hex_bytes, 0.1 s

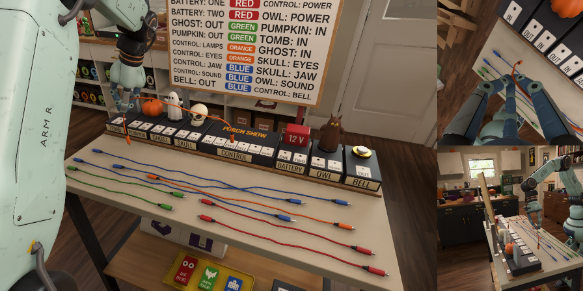R -285 325 678, -37 93 8, 90 38 -21, 0, tips 0 -4 148, 5 5 149, -6 5 149. Base. Camera 491, 0 56 83, 100 0 0

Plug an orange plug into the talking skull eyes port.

81D7DD861800800800EB8800800800800800800800800800800800800
